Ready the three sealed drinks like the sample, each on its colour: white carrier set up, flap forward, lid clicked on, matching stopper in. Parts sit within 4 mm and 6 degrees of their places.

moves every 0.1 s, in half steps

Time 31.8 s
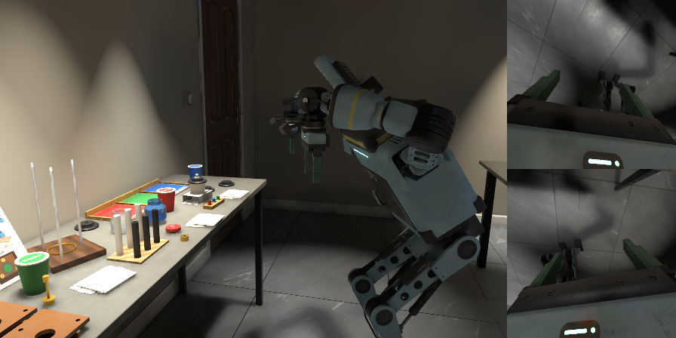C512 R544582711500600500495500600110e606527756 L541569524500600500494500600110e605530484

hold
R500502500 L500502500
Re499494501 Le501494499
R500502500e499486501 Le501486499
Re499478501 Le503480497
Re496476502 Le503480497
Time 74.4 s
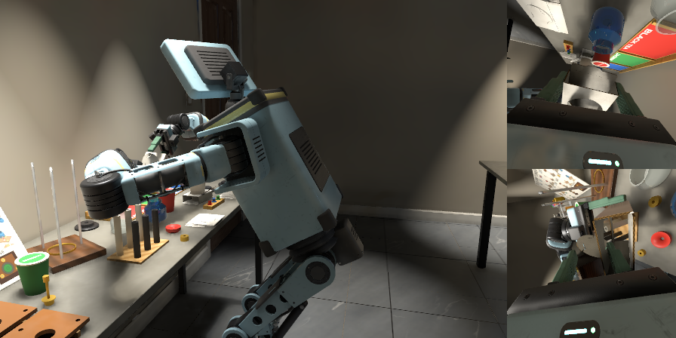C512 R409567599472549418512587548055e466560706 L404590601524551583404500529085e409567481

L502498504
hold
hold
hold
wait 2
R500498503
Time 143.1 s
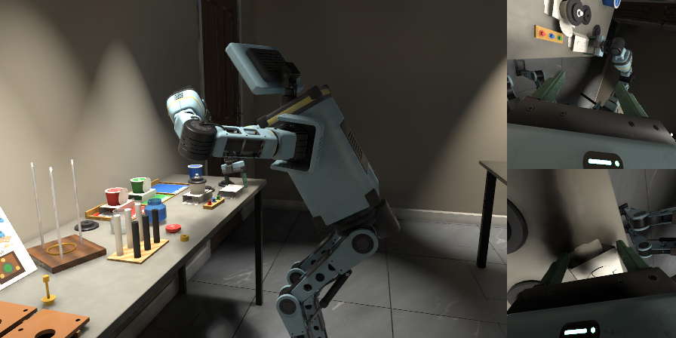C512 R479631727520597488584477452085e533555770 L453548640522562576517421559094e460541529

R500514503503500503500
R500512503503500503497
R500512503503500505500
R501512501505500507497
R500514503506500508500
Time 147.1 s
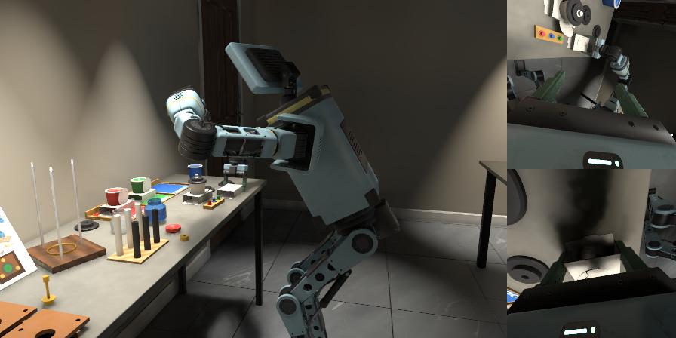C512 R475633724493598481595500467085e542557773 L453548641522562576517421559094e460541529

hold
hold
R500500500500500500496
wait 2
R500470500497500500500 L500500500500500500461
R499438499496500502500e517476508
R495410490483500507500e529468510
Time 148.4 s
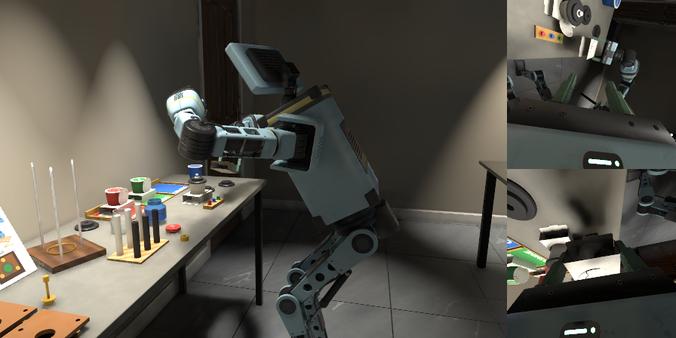C512 R469603703483583446595500470084e544552774 L453548640522562576517421559055e460541529

R464456382461496514500
R464456384462498512500 L500502503
R464456384462498512500 L505510512
R464456387462496512500e446524476 L507522525
R469464408468498512500e452518476 L509526529
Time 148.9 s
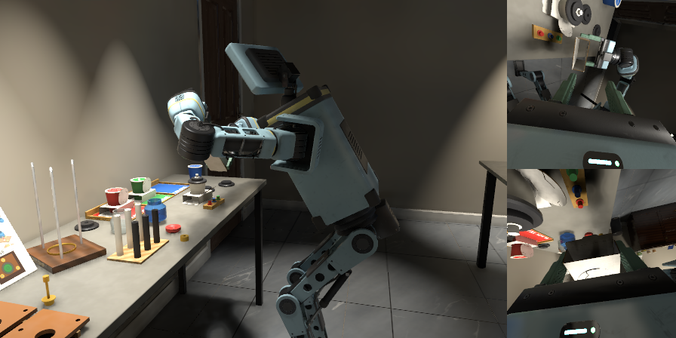C512 R459591673478558422596501473084e530556768 L454551644522562576518421559055e459541530

R476472431476498508500e462516479 L509524526500502500500
R489486461488500505500e479514487 L507514517
R496494486
R500500500499500501500
hold
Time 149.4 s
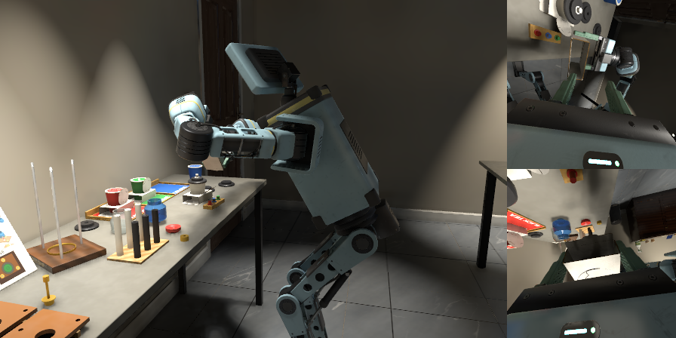C512 R457588666476550417596502473084e525559766 L455553647523562575518421559055e457542533

hold
hold
hold
L504512514
L504526528501502501500
R500500500 L509534538507502501500
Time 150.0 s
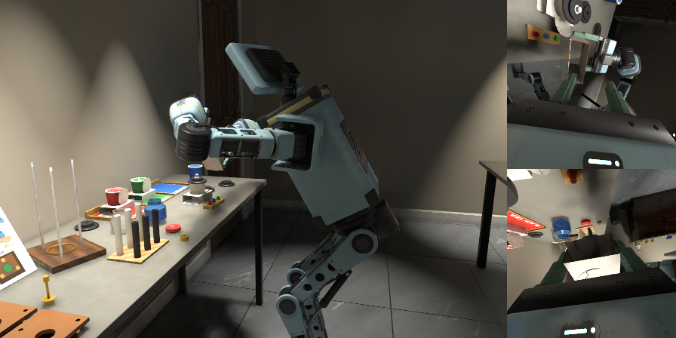C512 R457589666476550417596502473084e525559766 L456557651523561576519421558055e456543535

L511534542511500499500
L515532543511500497500
L514530545511500497500e489516525
L512528543508500497500
L514526539507500498500
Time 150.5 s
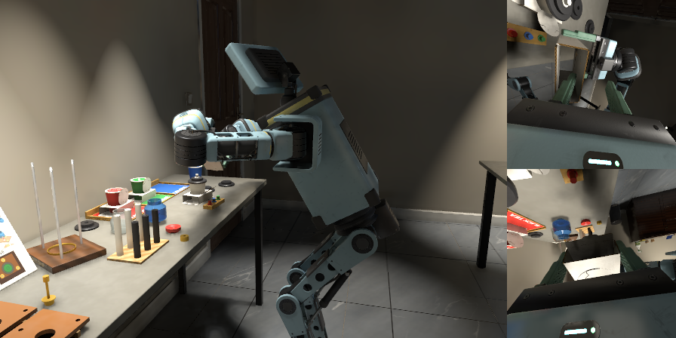C512 R457588666476550417596502473084e525559766 L460565662525553581517415550055e453548541

L512522535
L510516531503500500500
L504508520
L500502503
L493488478497500500500
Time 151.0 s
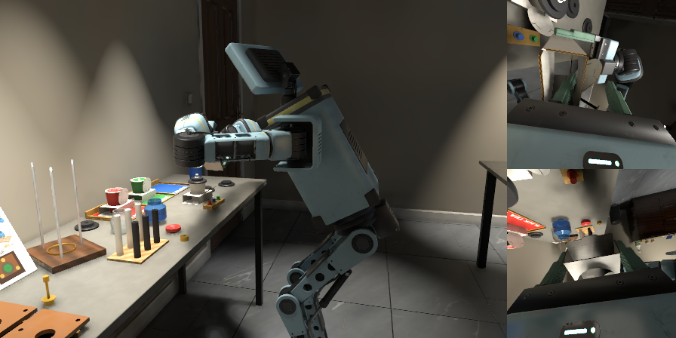C512 R457589666476551417596502473084e525559766 L461568667525552582517414549055e451550546

L486476455496500502500
L478464443492500503500
L473462441485500505500e515462468
L460464448479504511500e509460484
L444478461478510518540e499472507
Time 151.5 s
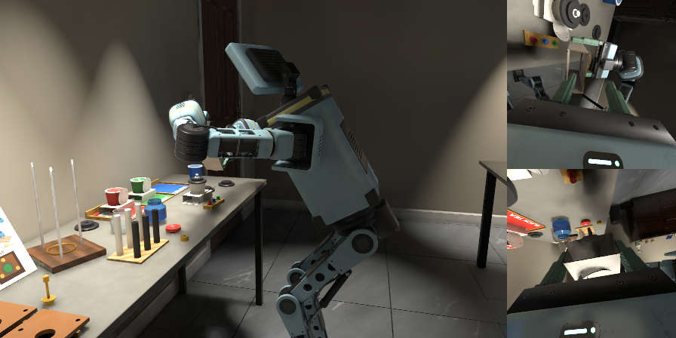C512 R457588666476550417596502473084e525559766 L453558653522563574523423559055e454544538

L416506483485524532540e488490532
L397532507491536543538e480506549
L411552530496544547500
L439566547496546547500
L468572563497546546500
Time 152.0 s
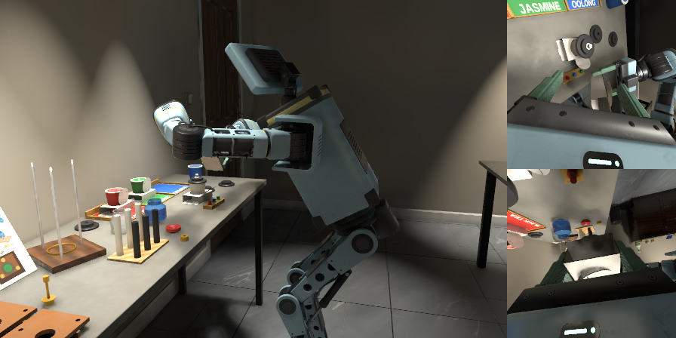C512 R457589666476550417596502473084e525559766 L432570658519576562569445546100e449546552

L490570566497542540500
L511550542497528527500
L525526514499512516500e499500504
L535508494e502494483
L542502486500500500500e504496474
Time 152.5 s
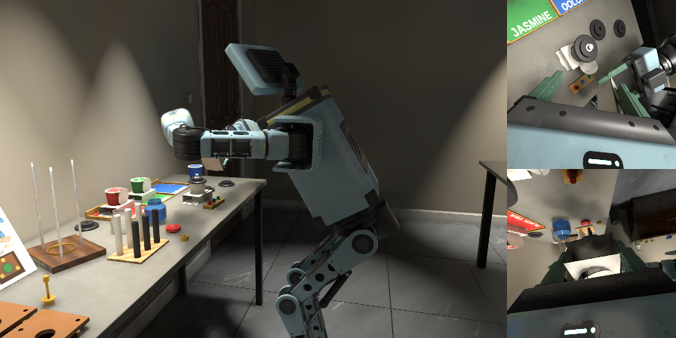C512 R457588666476550417596502473084e525559766 L437579665516580558585459533100e448548560

L552498484498496496500
L563500484498492493500
L567502479497484489500
L568504475496478483500
L562506475495474479500
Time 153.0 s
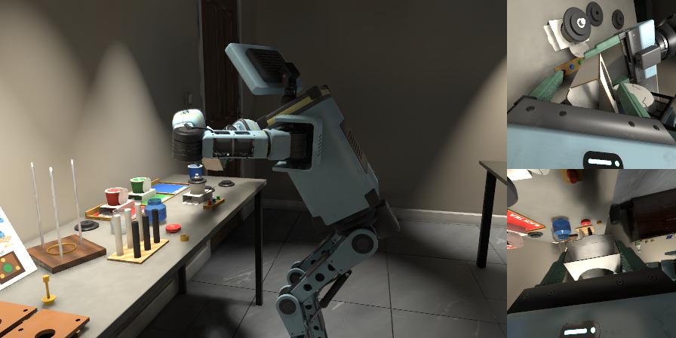C512 R457588666476550417596502473084e525559766 L454579659516580558575452545100e449547552

L554506476495474479500e509488475
L536504484495480485500
L516502491497486489500
L508504494496486486500
L507502493496482486500
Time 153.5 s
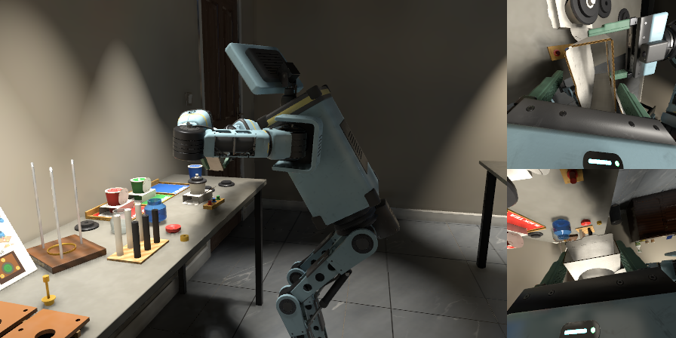C512 R457589666476551417596502473084e525559766 L461580656517580558558444560100e451545547

L509502492496480486500
L511502491495480485500
L511502491495480485500
L508504491495480485500
L508504491496480486500
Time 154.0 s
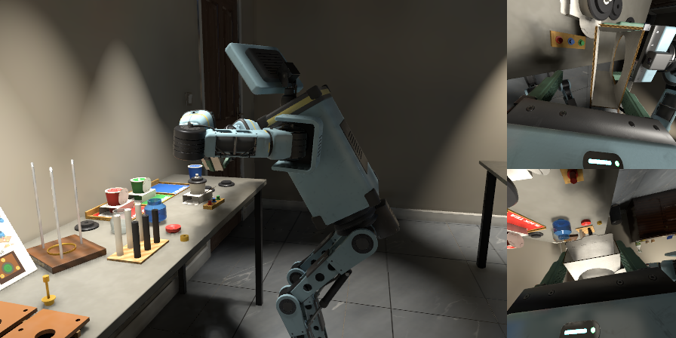C512 R457589666476551417596502473084e525559766 L463581654516580558537441572100e452545545

L508502491496482486500
L507502493497486489500
L504502496497490492500
L503502497
hold
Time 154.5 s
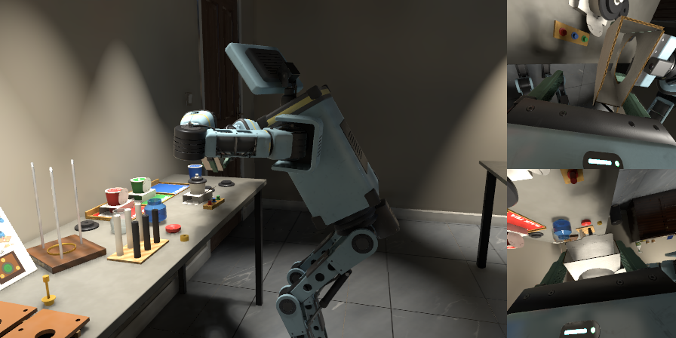C512 R457589666476551417596502473084e525559766 L465581652516580558524440576100e452545543

hold
L487474488501516511500e504486493
L469450478500526521500e507474490
L448450477492512512500e503468497
L439468481484490497500
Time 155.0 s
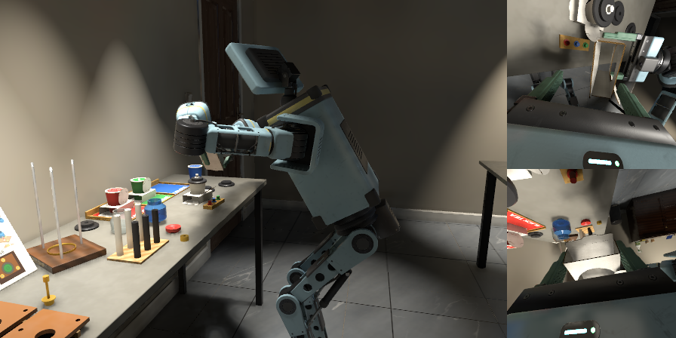C512 R457589666476550417596502473084e525559766 L457573648515583553535445576100e453540542

L445496478485482492500
L459522471491486495500
L472542462496492496500
L481550459
L487554464
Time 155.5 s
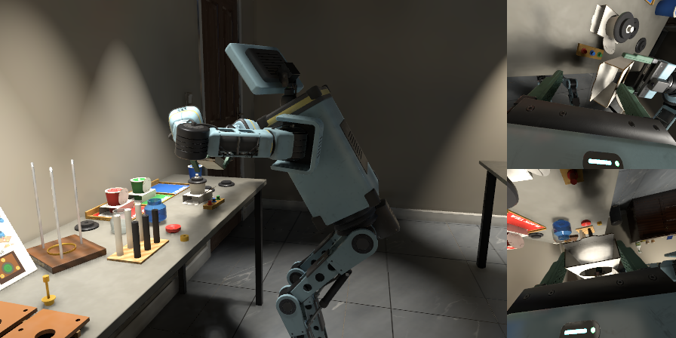C512 R457589666476551417596502473085e525559766 L448581640514585550526448581100e455543537

L491550474
L495532485
hold
hold
hold
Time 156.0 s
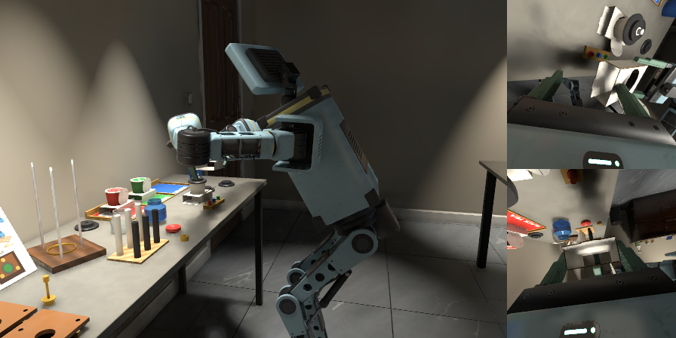C512 R457589666476551417596502473084e525559765 L447586637514586550526448581100e456547534

hold
R507500525504500498500 L495486479
R516502552508500497500 L489472458496500502500
R524502575514502496500 L488472454481498507500e508468488
R526504588517502493500e557478527 L489488461462498509500e496454523
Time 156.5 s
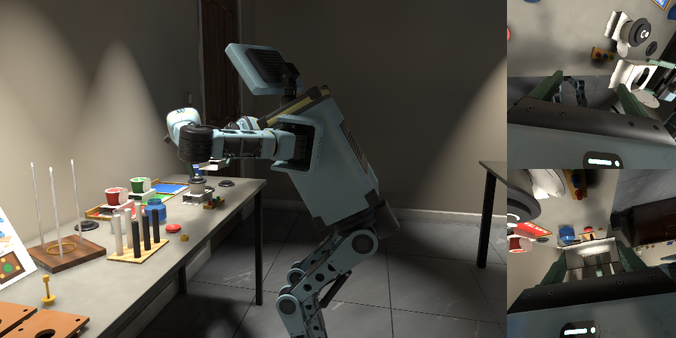C512 R461589678476558422596502472084e532557769 L445582629511590541527457586100e458544531

R523504579515502495500 L491502474451498513500e482450551
R515504559511502497500 L493510483447500514500
R510504531507500498500 L496514486450498514500
R502498510 L498508490460498512500
R500500500 L498504493476500506500
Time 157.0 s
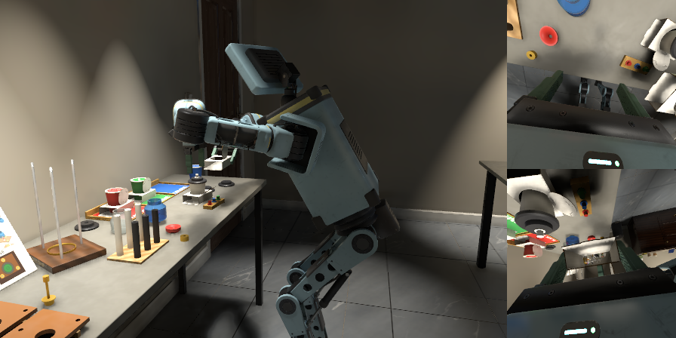C512 R464589688477563426596502472084e540554772 L444584625500600501528499596100e453533546

hold
hold
hold
hold
hold
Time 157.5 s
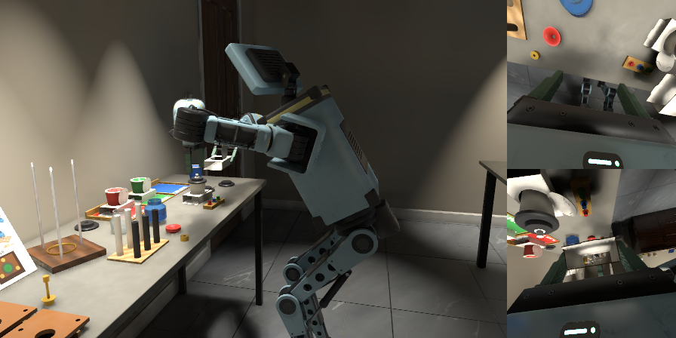C512 R464589688477563426596502472084e540554772 L443584624500600499529501596100e453532548

B501498500
B501495500
B501492500
B502489500
L501500501 B503485500
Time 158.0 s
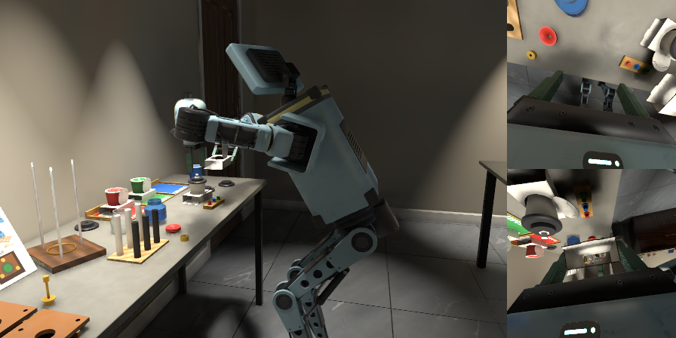C512 R464589692477564426596502472084e540554776 L444584628500600500529500596100e453532551

B503483500
B503480500
B504478500
B504476500
B504474500
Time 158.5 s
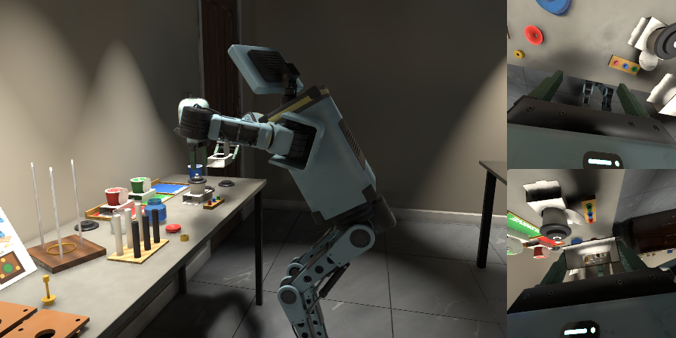C512 R465589704477563426596502472084e541554787 L445584640500600500529500596100e454532562

B505471500
B506469500
B506467500
B506465500
B506464500
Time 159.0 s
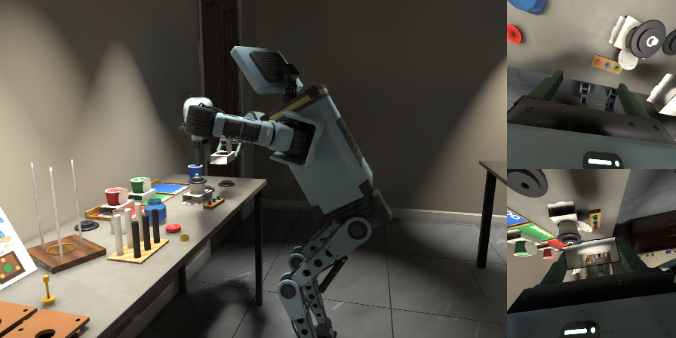C512 R467589722477564426596502472084e543554804 L447584658500600500529500596100e456532579

B506463499
B506462499
B507461500
B507460500
B507460500
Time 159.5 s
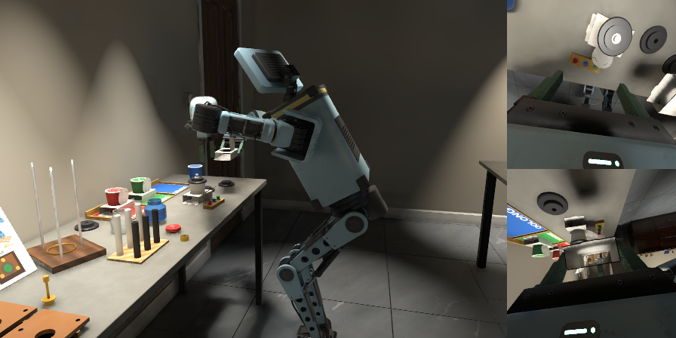C512 R470589743477563426596502472084e546554825 L450584679500600500529500596100e459532600

B507460500
B507460500
B506460500
B506461500
B507462500
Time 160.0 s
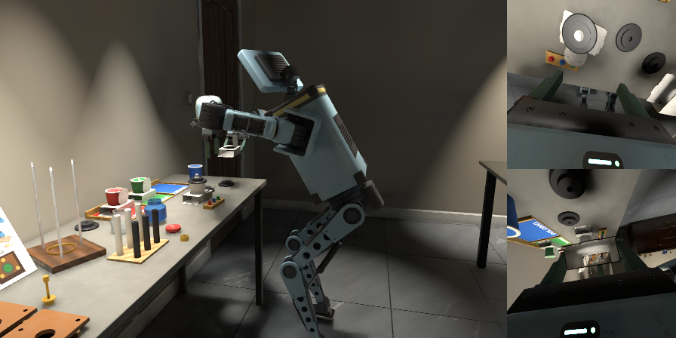C512 R473589765477563426596502472084e549554846 L453584701500600500529500596100e461532622

B507463500
B506464500
B506465500
B505467500
B505469500
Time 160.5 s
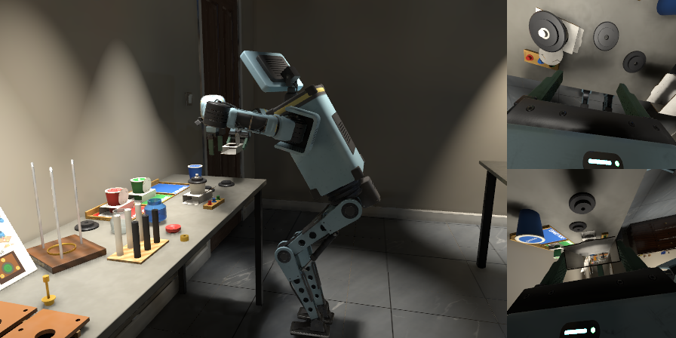C512 R475589784477563426596502472084e551554866 L455584720500600499529500596100e464532641

B505471500
B505473499
B504476499
B504478500
B503480500
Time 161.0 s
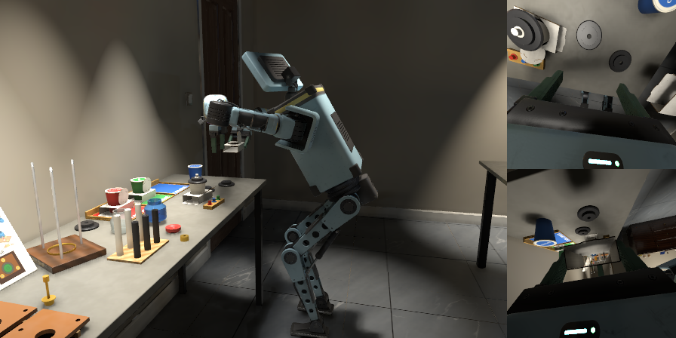C512 R477589797477563426596502472084e553554880 L456584734500600500529500596100e465532656

B503483500
B503486500
B502489500
B501492500
B501494500
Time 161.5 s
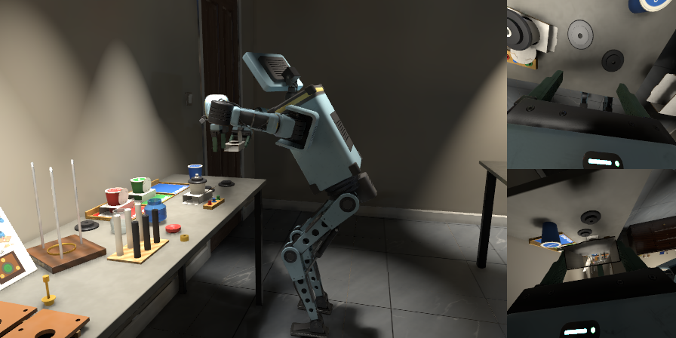C512 R477589804477563426596502472084e554554887 L457584740500600500529500596100e466532663

hold
hold
hold
hold
hold
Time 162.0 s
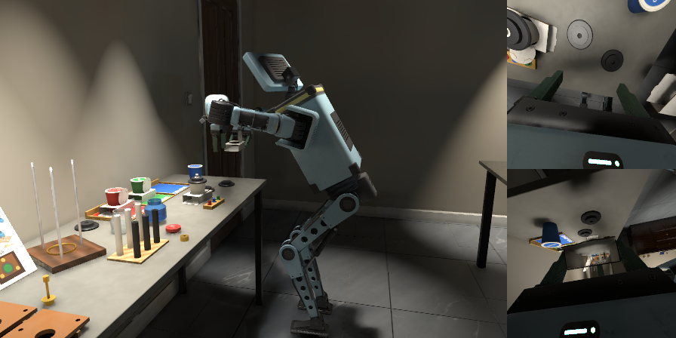C512 R477589804477563426596502472084e554554888 L457584740500600500529500596100e466532663

hold
L477510523500500500506
L452520545
L431532565
L421540574
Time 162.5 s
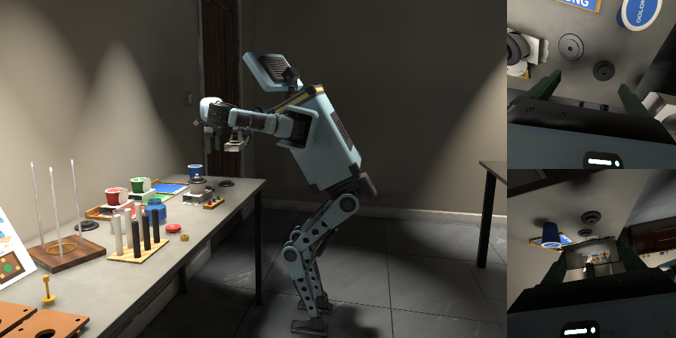C512 R477589804477564426596502472084e554554888 L446589751500600499529500596106e463535673

L419548578e484524596
L419552578e493524595
L419552575
L422550572
L433544563
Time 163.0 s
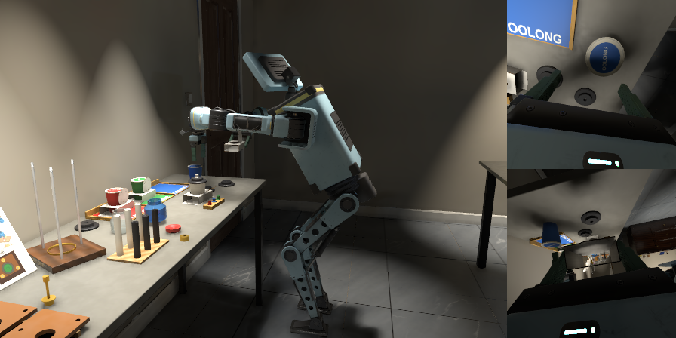C512 R477589804477564426596502472084e554554888 L425602771501600499529500596106e461543700

L446534551
L468518530
hold
hold
hold
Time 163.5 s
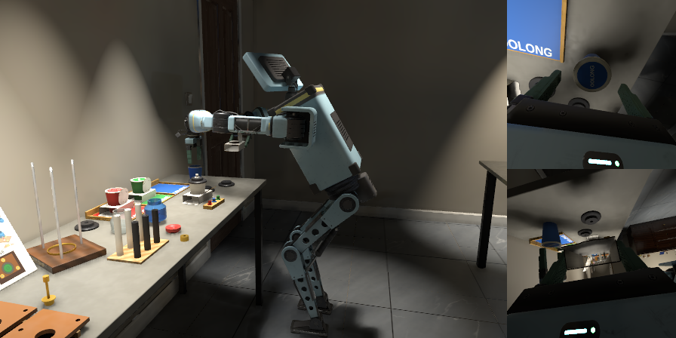C512 R477589804477563426596502472084e554554888 L420606776500600500529500596106e464547713

L501520501501498501500
L503540503
L503552503
L500550503
L500550500e502520504
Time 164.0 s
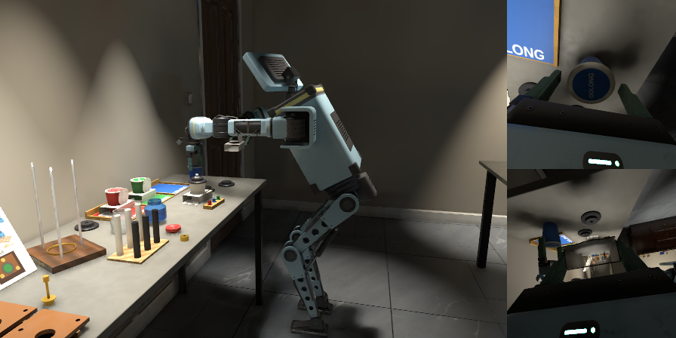C512 R477589804477563426596502472084e554554888 L420617776500600500528500596106e464553713

L499542499
L500524500
L500508500
hold
L500500500501500501470
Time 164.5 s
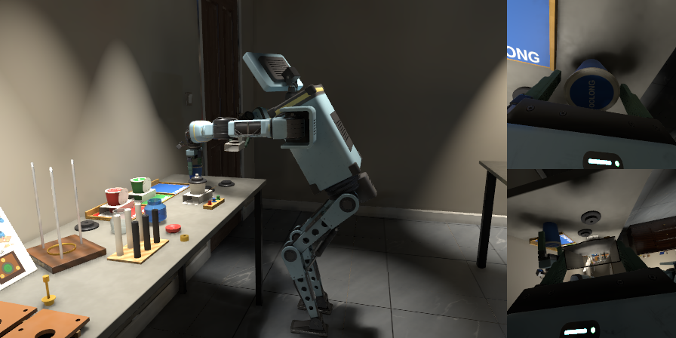C512 R477589804477563426596502472084e554554888 L420621776500600500528500596106e464555713

hold
hold
hold
hold
hold
L503474497500500500496
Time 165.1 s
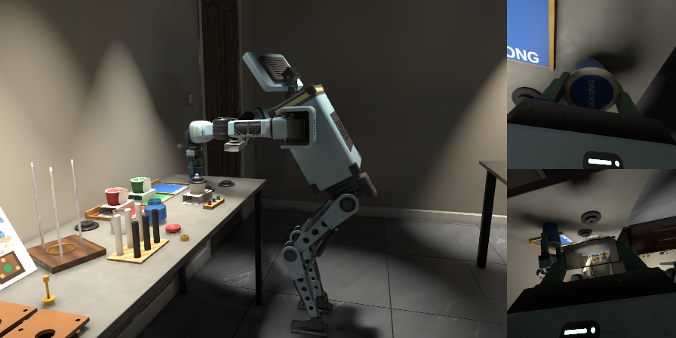C512 R477589804477563426596502472084e554554888 L421621776499600501528499596079e464555712

L508446491
L520420475
L536410457e485442430
L548408441
L560420430
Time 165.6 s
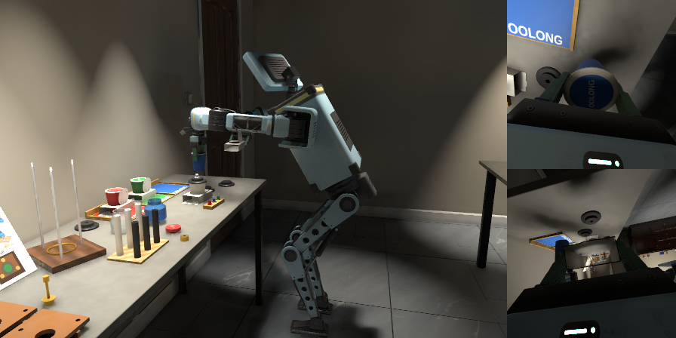C512 R477589804477563426596502472084e554554888 L429600766499600501528500596079e461543697

L568444418
Re501500501 L570464415e507474396
L564478423e512480409
L550486441e512490433
L529492467e508496461
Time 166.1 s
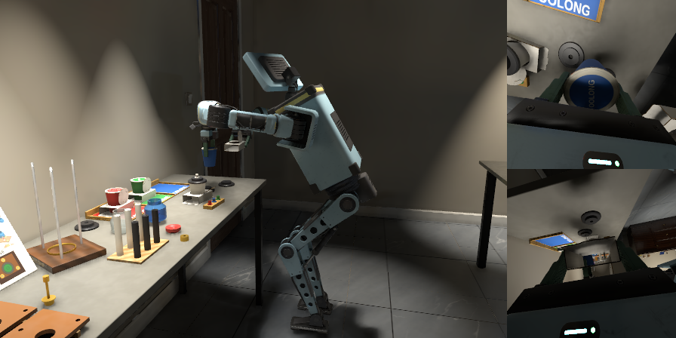C512 R477590804477563426596502472084e554554888 L444592747499600501528499596079e463537672

Le502496491
hold
hold
B500501500
B500505500
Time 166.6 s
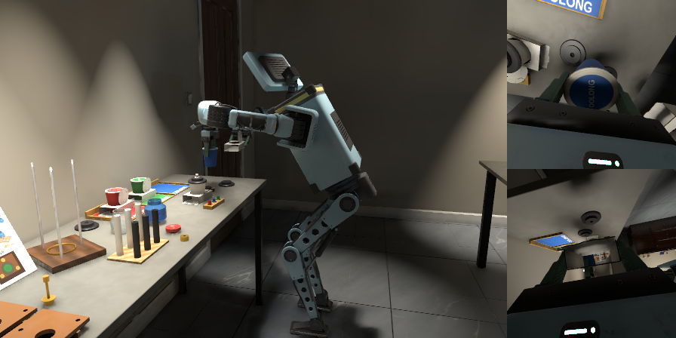C512 R477590804477563426596502472084e554554888 L444592746499600501528500596079e463536671

B500512500
B499520500
B499526500
B499530500
B499529500
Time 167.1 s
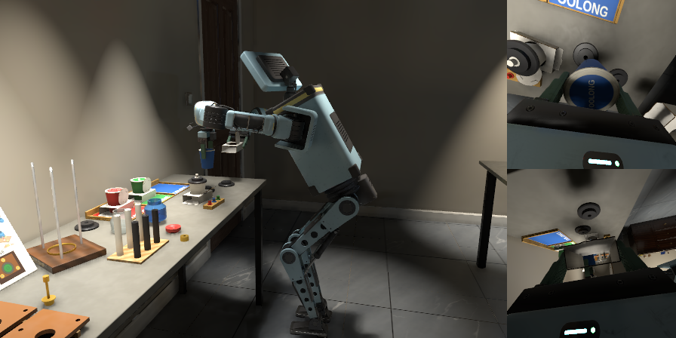C512 R474589792477563426596502472084e551554877 L441592734499600501528500596079e460536660

B499525500
B499518500
B500510500
B502504500
B507506500
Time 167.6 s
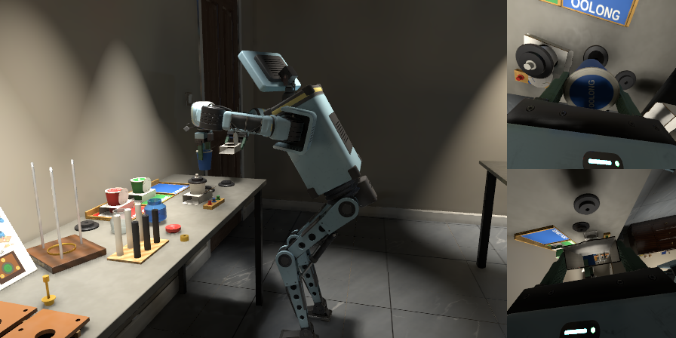C512 R472589785477563426596502472084e549554869 L439592728499600501528500596079e458536652

B514512500
B522519500
B529525500
B534530499
B537533499
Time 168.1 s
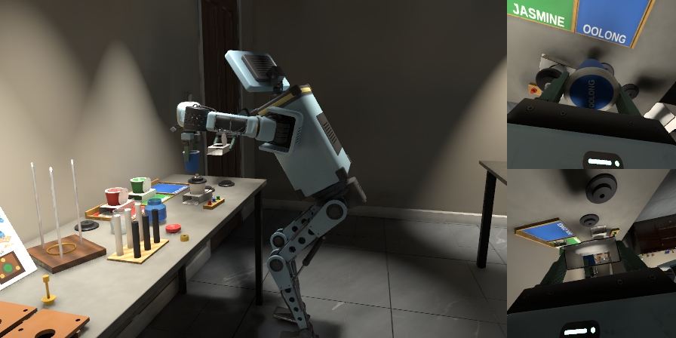C512 R455589778477563426596502472084e534554862 L422592720499600501528500596079e443536645

B538534500
B538535500
B537533499
B534530499
B530526500
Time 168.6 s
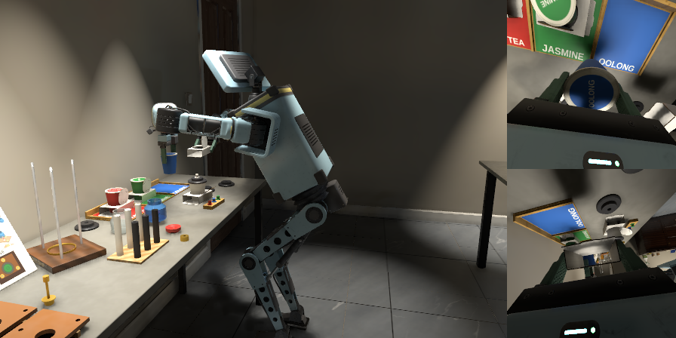C512 R431590766477564426596502471084e510554851 L398592709499600501529499596079e418536634

B524521500
B517515500
B509508500
hold
hold
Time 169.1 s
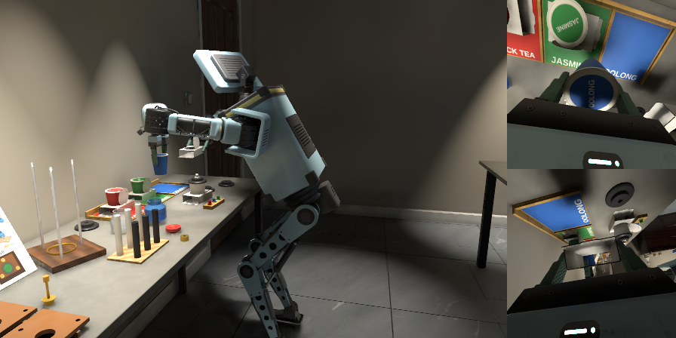C512 R423589763477564426596502472084e500554847 L390592706499600501528500596079e409536630

hold
hold
hold
R478518491 L488490519
R455536484 L475480540
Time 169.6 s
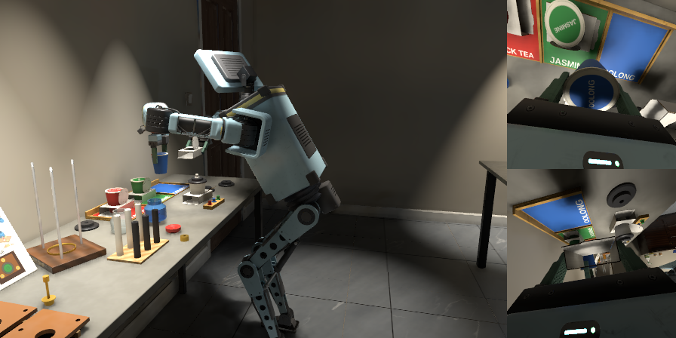C512 R421592762477563426596502472084e499555846 L389591708499600501529499596079e409536631

R435556477 L459474560
R424566475 L452472572
R421572472 L450474576499500499500
R421574472 L450476576
R422576473e432536447 L460482563
